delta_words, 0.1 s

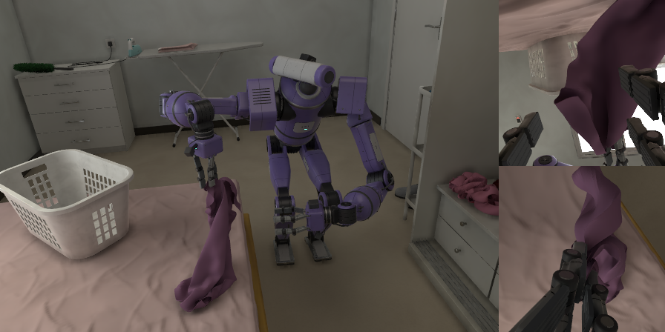R -177 602 1155, 0 100 0, 69 0 -72, 4. L 55 790 1182, -100 5 7, -7 0 -100, 85. Camera 1375, -3 43 90, 100 7 0

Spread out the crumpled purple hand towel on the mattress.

R right 1 up 5 near 7 ccw 9 close 4 L left 9 down 1 near 4 cw 2 tipleft 2
